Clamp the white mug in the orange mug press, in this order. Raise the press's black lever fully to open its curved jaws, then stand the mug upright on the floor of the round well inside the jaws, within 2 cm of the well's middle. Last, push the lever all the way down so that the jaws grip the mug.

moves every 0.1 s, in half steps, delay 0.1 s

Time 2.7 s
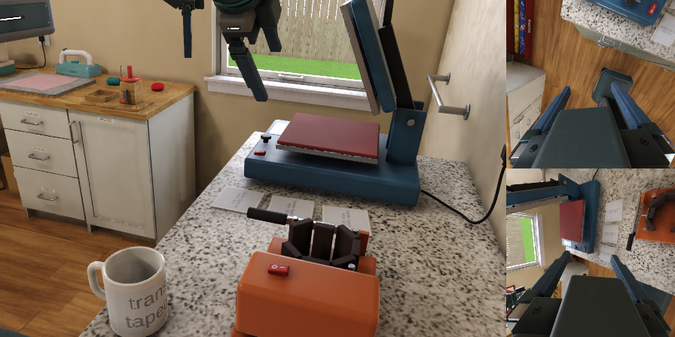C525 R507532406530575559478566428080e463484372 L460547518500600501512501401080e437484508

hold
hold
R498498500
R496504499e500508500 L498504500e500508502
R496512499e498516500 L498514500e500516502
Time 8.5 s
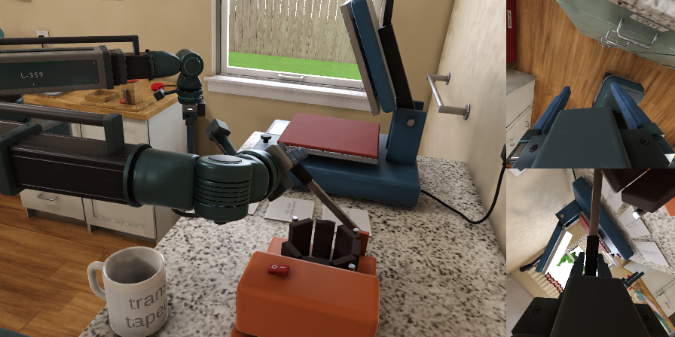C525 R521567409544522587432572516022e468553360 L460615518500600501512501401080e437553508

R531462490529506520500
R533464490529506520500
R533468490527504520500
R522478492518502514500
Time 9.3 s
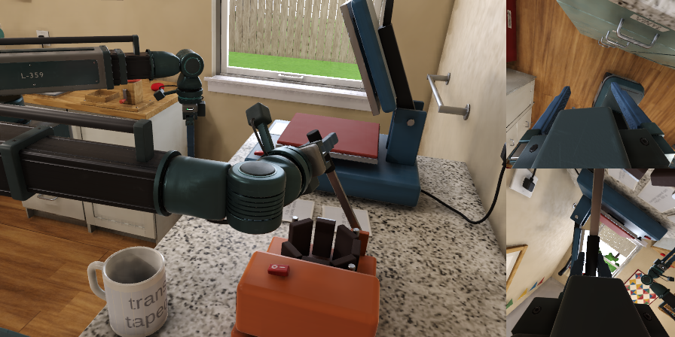C525 R531558406546508589421549536024e477553355 L460616518500600501512501401080e437553508

R467500452
R464500448
R468498448
R476496458
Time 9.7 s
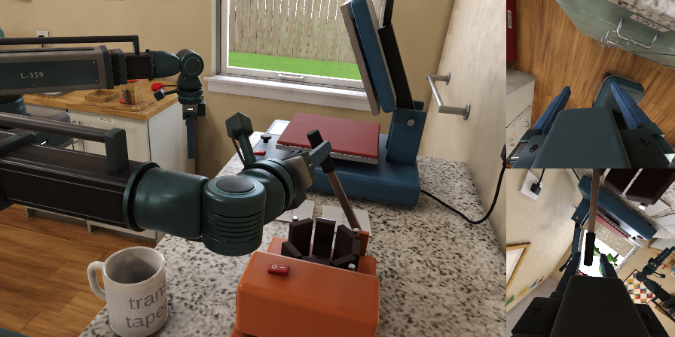C525 R524558395546509589421550536036e472553347 L460615518500600501512501401080e437553508

R483496474
R490498488
hold
hold
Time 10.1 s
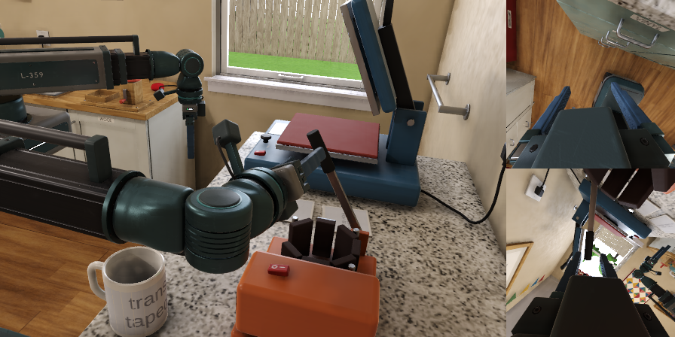C525 R522558390546509589421550536036e469553342 L460615518500600501512501401080e437553508

R498496500
hold
hold
R498496502
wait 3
R498492500 L498494500
R498482500e502484500 L498482500e498484502
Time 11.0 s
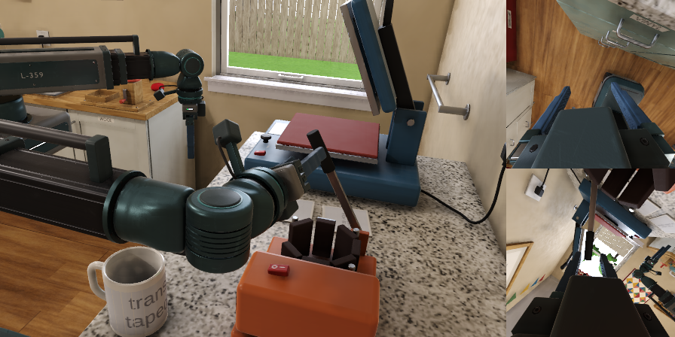C525 R522558390546509589421550536036e469553342 L460615518500600501512501401080e437553508

R498466500498500498500e500470500 L498466500e498470502
R498452500e500460500 L498452502e498460502
R496442499500500500500e500456500 L498442502e498456502
R496440499e500456500 L498440500e498456500
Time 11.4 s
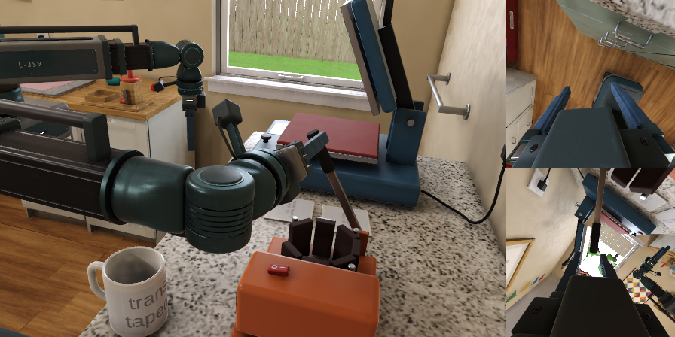C525 R522551390546508589422551536036e469547342 L460608519500600501512501401080e437547508

R498442500e500456500 L496440499e498456500
R498448500e502456500 L496440499e498456500
R498448502e500456500 L498440500e498456500
R496448501e500456500 L498440500e500456500
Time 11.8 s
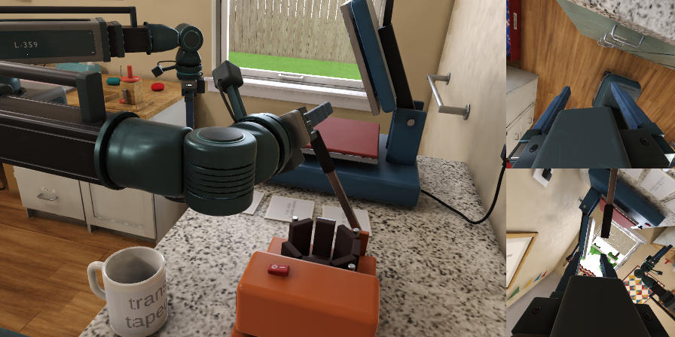C525 R522540390546507589422551536036e469537342 L460598518500600501512501401080e437537508

R496454499e500456500 L498448500e500456500
R496468499e500464500 L498460500e500464502
R498486500
hold
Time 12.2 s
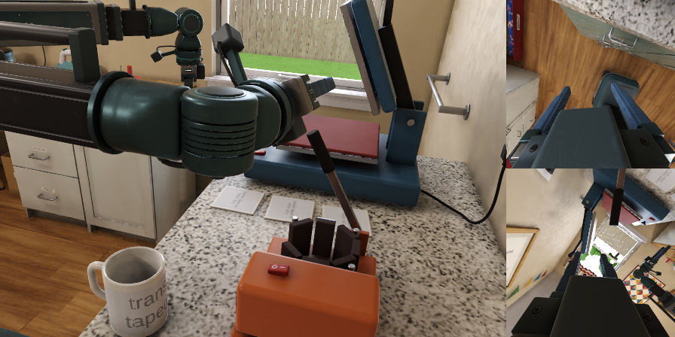C525 R522533390546509589421550536036e469527342 L460590518500600501512501401080e437527508

hold
hold
R487504495496500499500
R476516489488500498500
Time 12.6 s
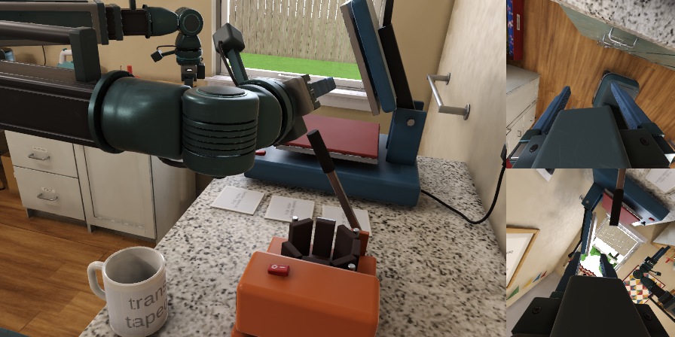C525 R522533390546509589421551535036e469527342 L460590518500600501512501401080e437527508

R459532479478498496500
R445546470471498494500
R432556462466498495500
R427560460464496495500
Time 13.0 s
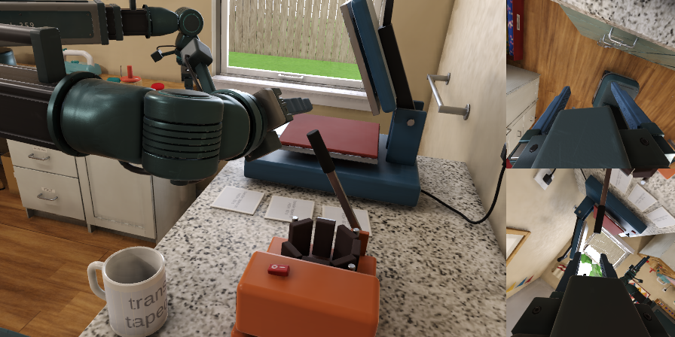C525 R513541385545522586423559525036e462527340 L460590518500600501512501401080e437527508

R425560458464494497500
R423560458464492499500
R419560455464492499500
R415560456463492501500
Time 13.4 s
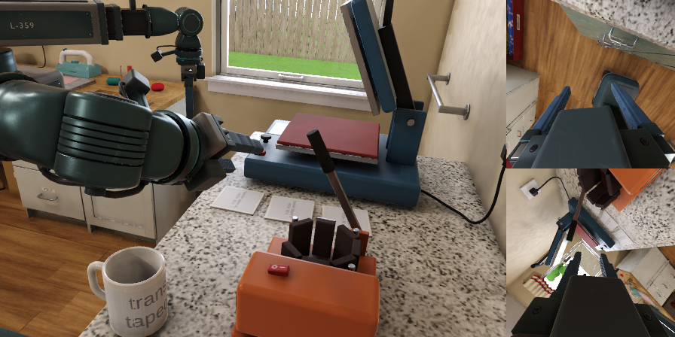C525 R497555375542543579424565505036e448527336 L460590518500600501512501401080e437527508

R413558456465490503500
R412556453465490503500
R410552453467490503500
R407548454468488506500
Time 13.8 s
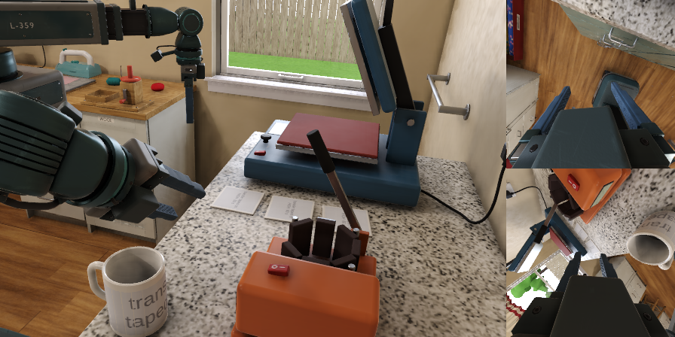C525 R478567365537563568424563483036e434527334 L460590518500600501512501401080e437527508

R409546455468488508500
R416540460472488508500
R435528470480492506500
R457516481487494503500
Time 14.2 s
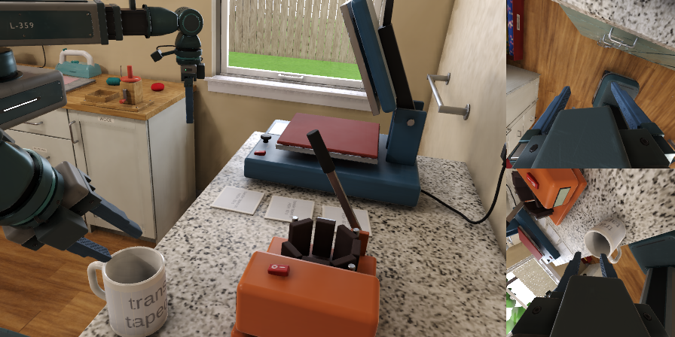C525 R460576356529578556424554464036e421527334 L460590518500600501512501401080e437527508

R479508492493496503500
hold
hold
hold
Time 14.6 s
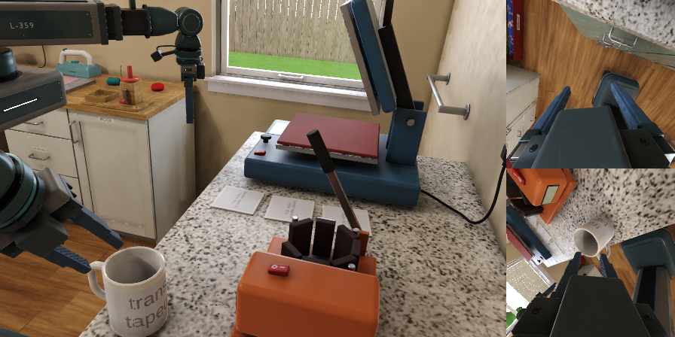C525 R456578354526581553424551460036e418527334 L460590518500600501512501401080e437527508

R498498500
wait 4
R498502500496498499500
R498508502492496500500
R498516502483492503500
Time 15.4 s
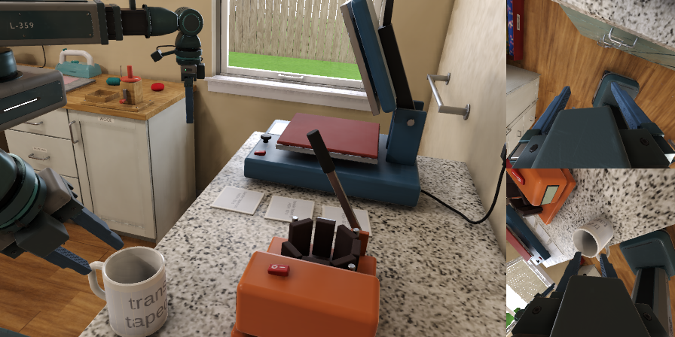C525 R456578354526582551424550458036e418527334 L460590518500600501512501401080e437527508

R498524498477488503500
R498526498474490507500
R498526500473496511500
R498524500471498512500
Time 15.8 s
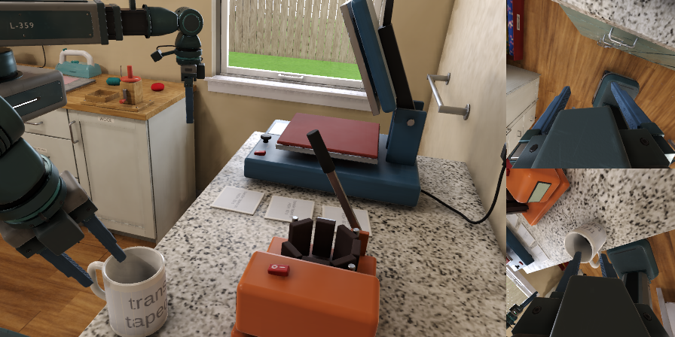C525 R456584354519590538426539446036e421527340 L460590518500600501512501401080e437527508

R498522500471498512500
R498518500470500514500
R498514500472500515500
R498510500472500515500
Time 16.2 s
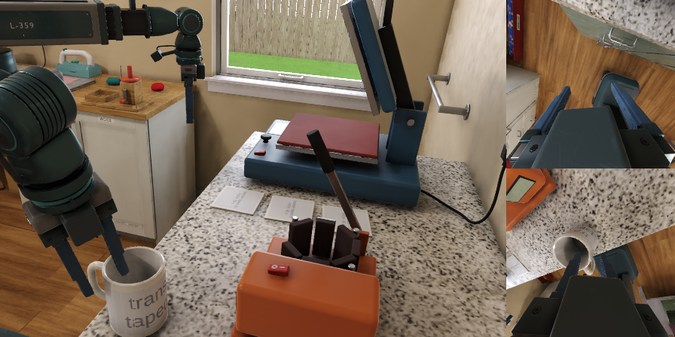C525 R456589354509598518423518439036e426527350 L460590518500600501512501401080e437527508

R498506500475500513464
R498502500482500509500
R498500500489500506500
R498498500
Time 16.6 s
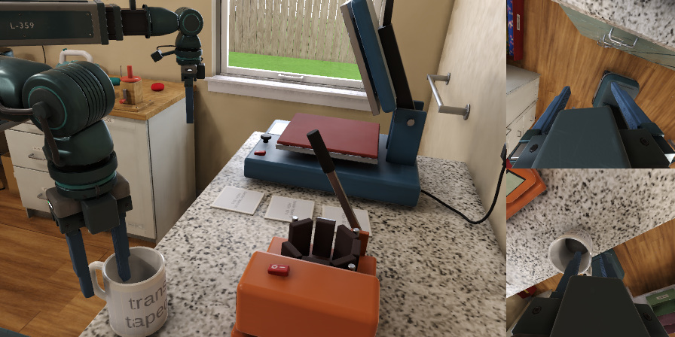C525 R456590354501600502422502437036e430527359 L460590518500600501512501401080e437527508

hold
R498498500500500500500
hold
hold
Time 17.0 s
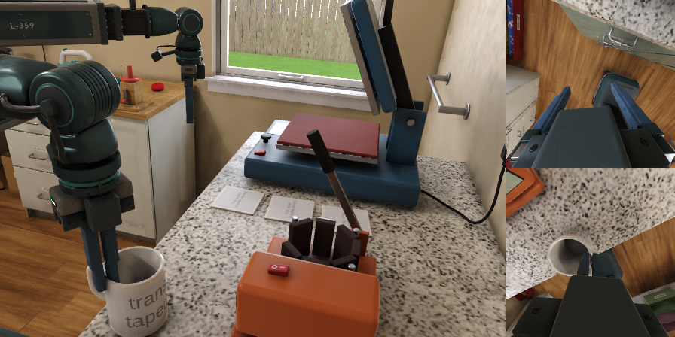C525 R456590354500600500422500437005e431527360 L460590518500600501512501401080e437527508

L498498500
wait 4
R498490500e500492500 L498490500e498492502
R498478500e500480500 L498476500e498480502
R498462502e500466500 L498462500e498466502
R498448502e500458500 L498450500e498458500
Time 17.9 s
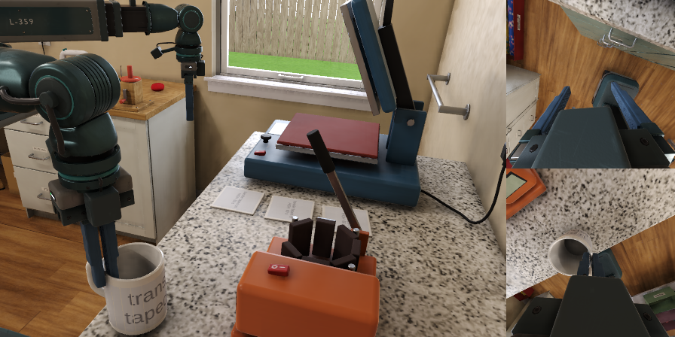C525 R456587354500600500422500437005e431525360 L460587518500600501512501401080e437525508

R498438500e500456500 L498440500e498456500
R498438500e500456500 L498440500e498456502
R498438500e498456500 L498440500e498456502
R498438500e500456500 L498440500e498456502
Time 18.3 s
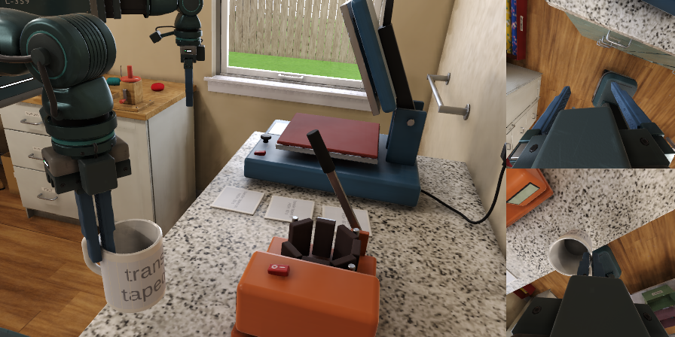C525 R456577354500600500422500437005e431515360 L460577518500600501512501401080e437515508

R498438500e500456500 L498440500e498456502
R498438500e500456500 L498440500e498456502
R498440500e500456500 L496442501e498456502
R498440500e498456500 L496442501e498456502
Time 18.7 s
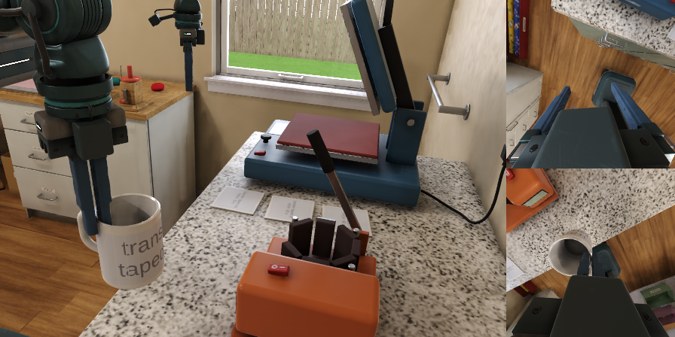C525 R456567354500600500422500437005e431505360 L460567518500600501512501401080e438505508

R498448500e498456500 L498450500e498456500
R498462502e498466500 L498464500e500466500
hold
hold
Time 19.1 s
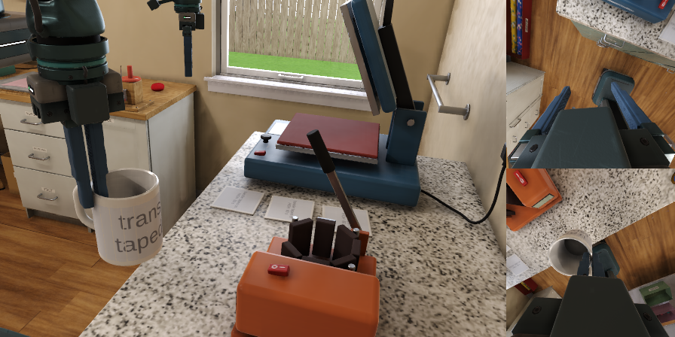C525 R456559354500600500422500437005e432496360 L460559518500600501512501401080e437496508

R500498500 L498500500
R508496502
R522496504
R543496511
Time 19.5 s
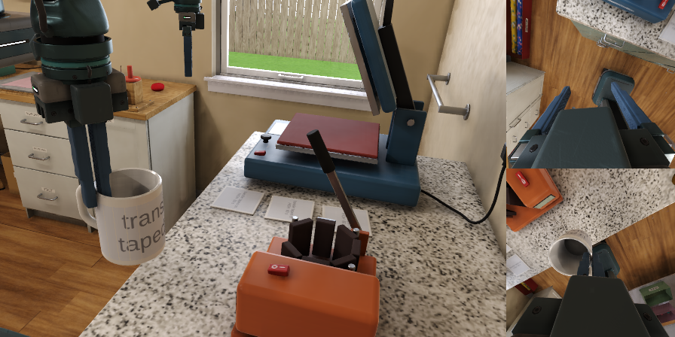C525 R458559354500600500422500437005e432496360 L460559518500600501512501401080e437496508

R564496517
R581496521
R594496521500502498500
R598496522
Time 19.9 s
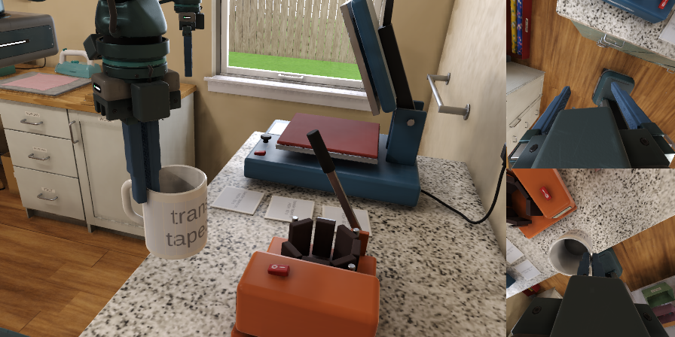C525 R473559358500600500422500437005e445496363 L460559518500600501512501401080e437496508

R595496524
R595496524
R596496522
R595496524
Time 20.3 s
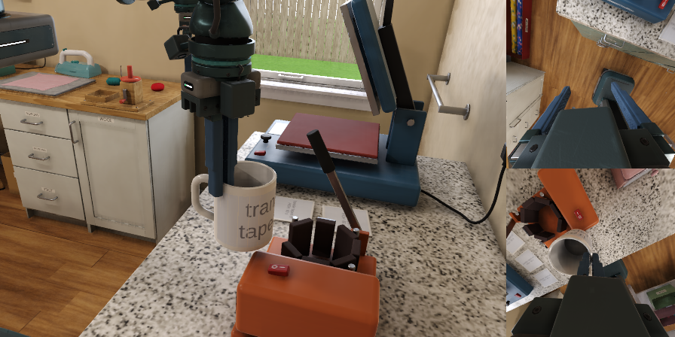C525 R495559363500600499422500438005e467496366 L460559518500600501512501401080e437496508

R593496523502502498500
R586494520
R572494517
R549494512
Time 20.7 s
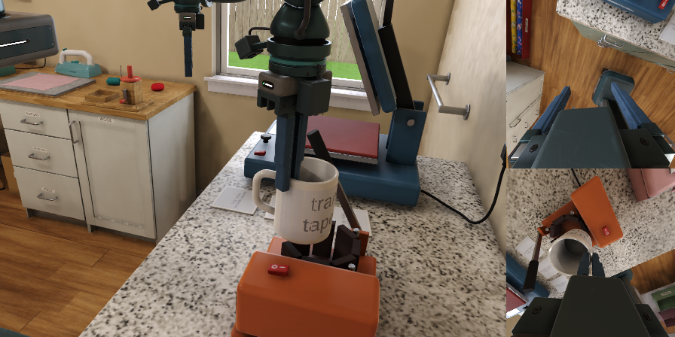C525 R515559368500600500421500438005e487496370 L460559518500600501512501401080e437496508

R529494508
R512494502
hold
hold
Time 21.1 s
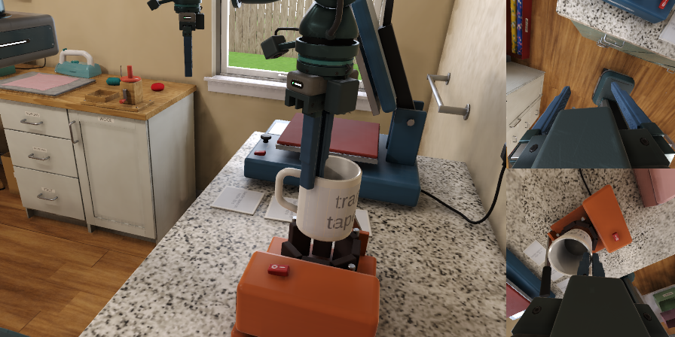C525 R521559370500600500421500438005e495496371 L460559518500600501512501401080e437496508

hold
R496498499500500500500 L498500500
R498510500e502516502 L498512500e500516500
R498526502e502532502 L498528500e500532500
R498542500e500540502 L498544500e500540500
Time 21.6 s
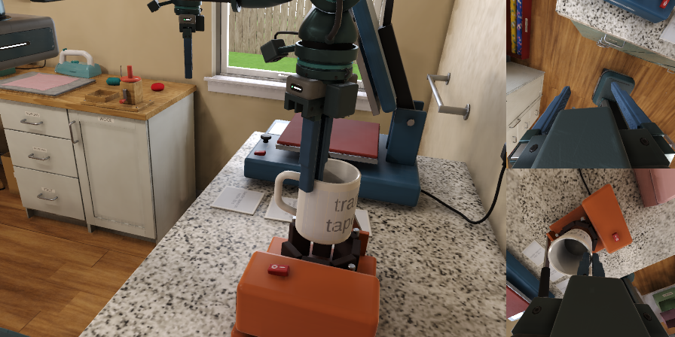C525 R521561370500600500421500438005e495497371 L460561519500600501512501401080e437497508

R498552500e500544500 L498554500e500544500
R498552500e500544500 L496556499e498544500
R496550499e500544500 L496554499e498544500
R496550499e500544500 L496552499e500544500
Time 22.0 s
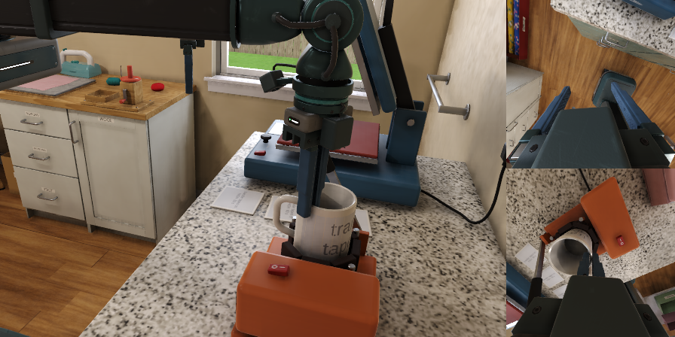C525 R521571370500600500421500438005e495507371 L460571518500600501512501401080e437507508

R498550500e500544500 L498554500e500544500
R498546500e502544500 L498548500e500544500
R498534500e500540500 L498536500e500540500
Re500520500 Le500520500
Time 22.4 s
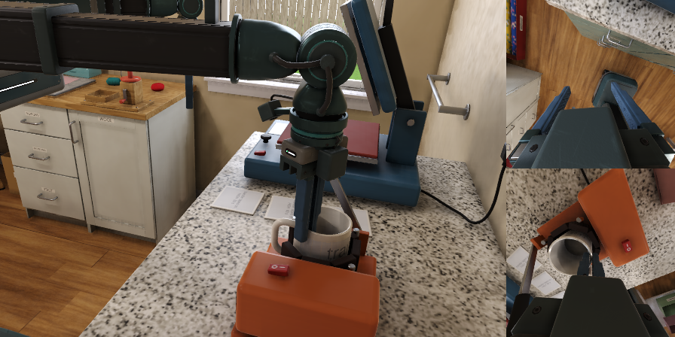C525 R521581370500600500421500438005e495517371 L460581519500600501512501401080e437517508

hold
hold
L498498500
hold
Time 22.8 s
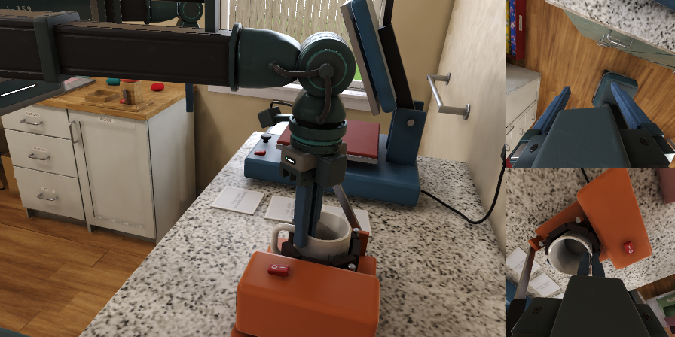C525 R521582370500600500421500438005e495519371 L460582519500600501512501401080e437519508

R496498499500500500510
R498498500500500500509
hold
hold
hold
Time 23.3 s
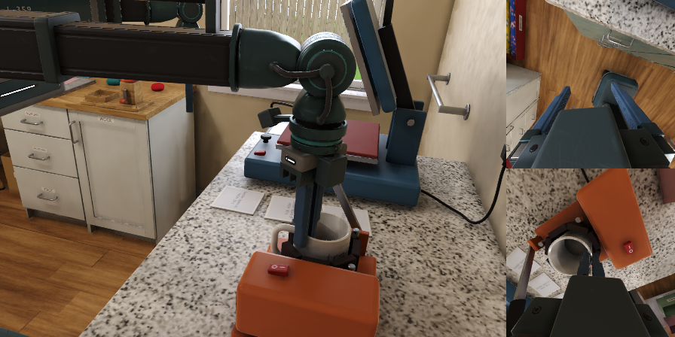C525 R521582370500600500421500438009e495519372 L460582519500600501512501401080e437519508

hold
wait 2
R496492499 L498492500
R496478499e498482500 L498480500e498482500
R498462500e500466500 L496462499e498466500
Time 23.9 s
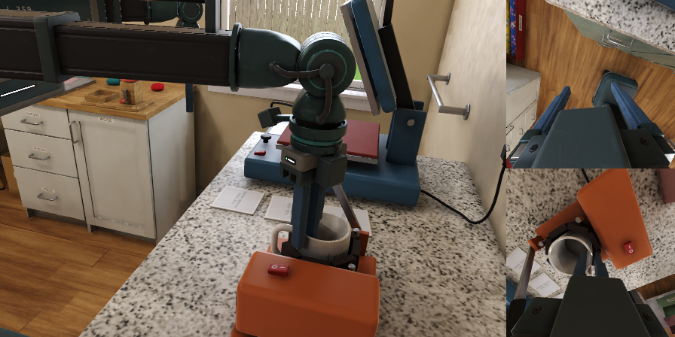C525 R521582370500600500421500438014e495519371 L460582519500600501512501401080e437519508

R498450500e500458500 L496450499e498458500
R498446500e500454500 L498446500e500454500
R498452500e500456500 L498452498e500456500
R498462500e500466500 L498462498e500466500
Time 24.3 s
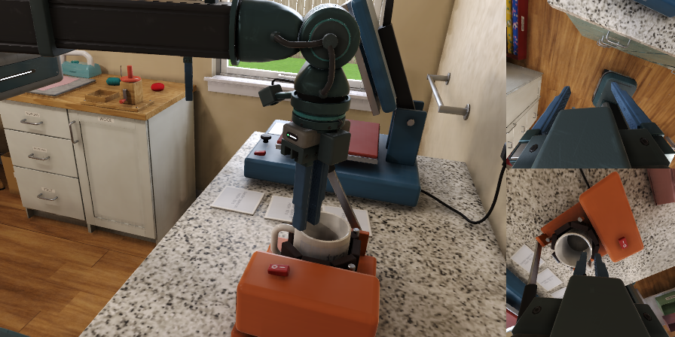C525 R521573370500600500421500438014e495510371 L460573519500600501512501401080e437510508

hold
hold
hold
R503496505502496498486
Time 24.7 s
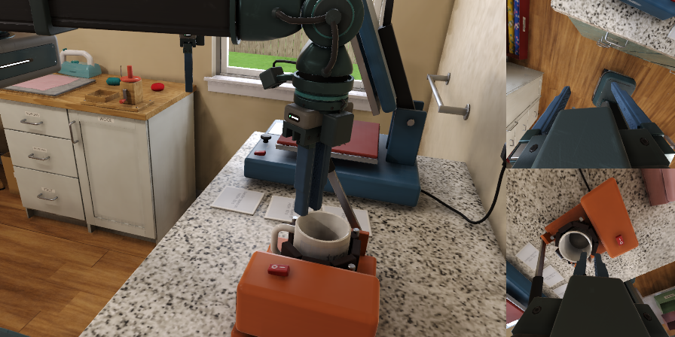C525 R521569370500600500421500438014e495506371 L460569518500600501512501401080e437506508

R512496513505490497500
R524496523509482496500
R534494532513476495500
R539494539516472493500
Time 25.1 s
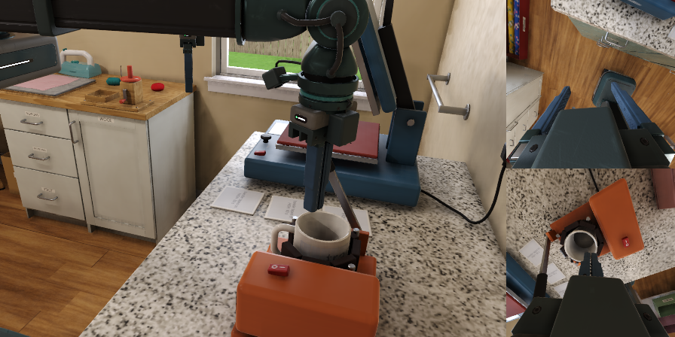C525 R524569373502600504426504433000e497506372 L460569518500600501512501401080e437506508

R541492541516470491500
R538490543517470489500
R538488543517472489500
R533488546515472489500
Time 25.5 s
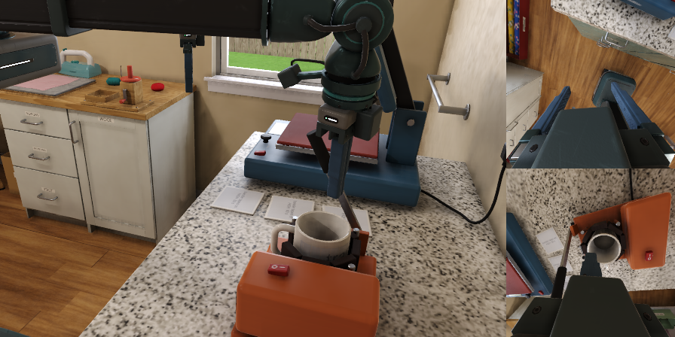C525 R533568382505599516443516420000e504506373 L460569518500600501512501401080e437506508

R527486548515472487500
R508484549515472487500
R489484545513474486500
R466488534508482489500
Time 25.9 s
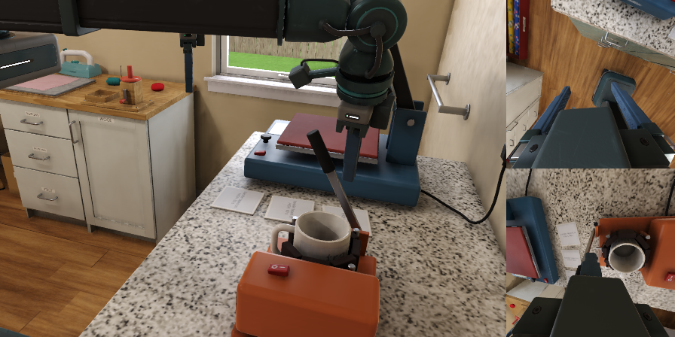C525 R539566392509595529463530412000e507506375 L460569518500600501512501401080e437506508

R450490522505490495500
R441492518
R439494518
R439496518500500500500
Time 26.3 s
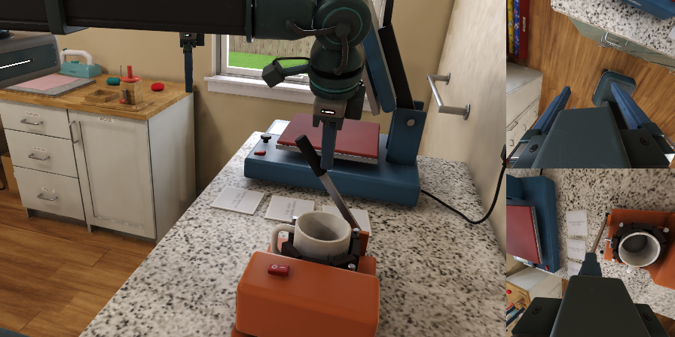C525 R530565398511593534473536411000e497506377 L460569518500600501512501401080e437506508

R443496517
R455496511
R470496506
hold
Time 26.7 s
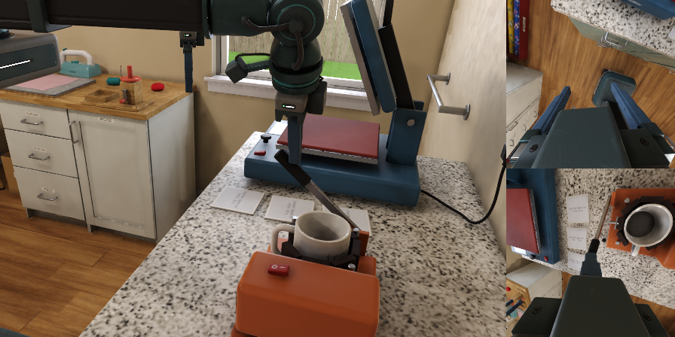C525 R518565401511593534473536411000e486506381 L460569518500600501512501401080e437506508

R496496501
hold
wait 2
R496506499e500508500 L498506500e498508502
R496520499e500522500 L498520500e498522502
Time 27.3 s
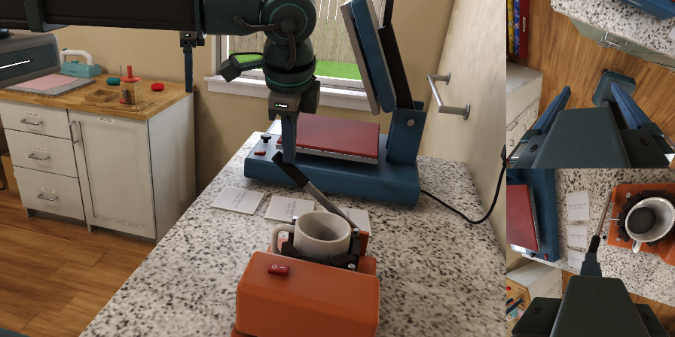C525 R517565402511593534473536411000e485506381 L460569518500600501512501401080e437506508

R498536500e500536500 L496536499e498536502
R498548498e502544502 L496548499e498544502
R498556500e503546507 L498558500e498546502
R498554500e503544507 L498554500e500544502
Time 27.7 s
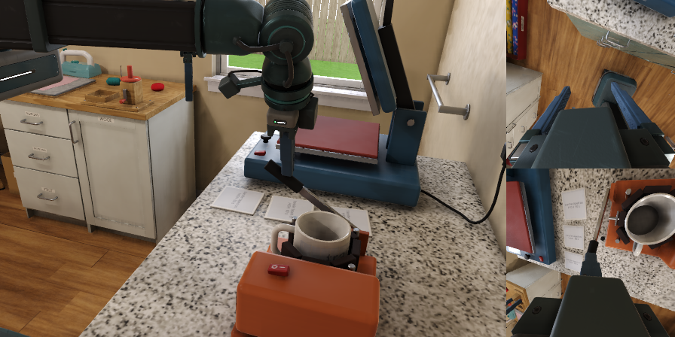C525 R517572402510594534473535410000e485513381 L460576518500600501512501401080e437513508

R498550500e502544502 L498554500e500544500
R498552500e500544500 L498554500e500544500
R498552500e502544502 L498554500e500544500
R498544500e498544498 L498548500e498544500
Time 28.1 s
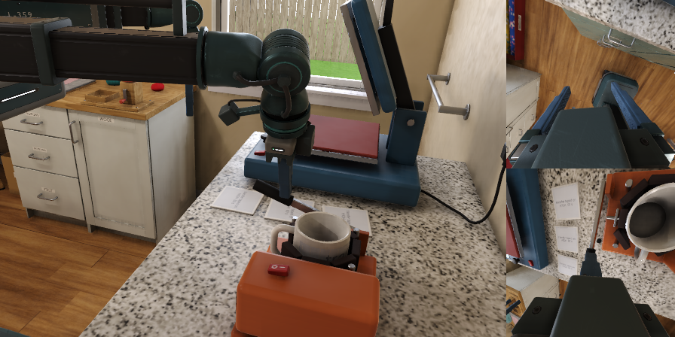C525 R517582402510594533473534410000e485523382 L460586518500600501512501401080e437523508

R498530500e497536493 L498534500e498536500
hold
hold
hold
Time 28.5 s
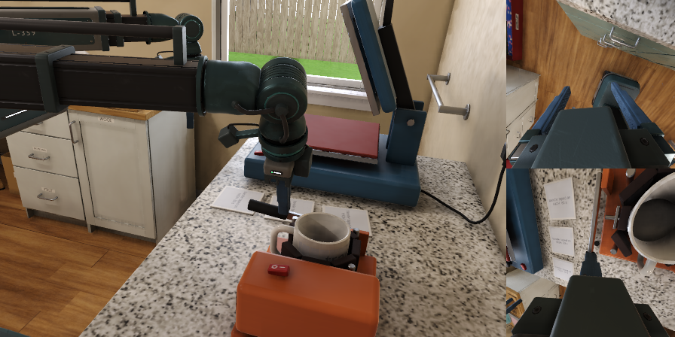C525 R517589402510593534473536411000e485531381 L460594518500600501512501401080e437531508

hold
hold
R498498500
R498502500496500501500
R498504500491500502500
